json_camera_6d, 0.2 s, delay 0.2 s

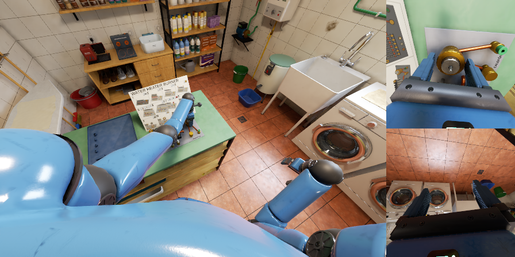R 480 194 608, 30 26 92, -70 -59 40, 94. L -30 -54 971, 0 57 82, 34 77 -54, 67. Base. Camera 1687, 0 -57 -82
{"right": {"position": [0.480, 0.194, 0.608], "rotation": [-0.645, 0.765, -0.005, -0.702, -0.589, 0.400], "gripper": 0.094}, "left": {"position": [-0.030, -0.054, 0.971], "rotation": [0.941, -0.276, 0.193, 0.337, 0.775, -0.535], "gripper": 0.067}, "base": [0.000, 0.000, 0.000]}

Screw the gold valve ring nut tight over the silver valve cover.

{"right": {"position": [0.480, 0.194, 0.608], "rotation": [-0.645, 0.765, -0.005, -0.702, -0.589, 0.400], "gripper": 0.094}, "left": {"position": [-0.030, -0.054, 0.971], "rotation": [0.461, -0.729, 0.507, 0.887, 0.379, -0.263], "gripper": 0.067}, "base": [0.000, 0.000, 0.000]}
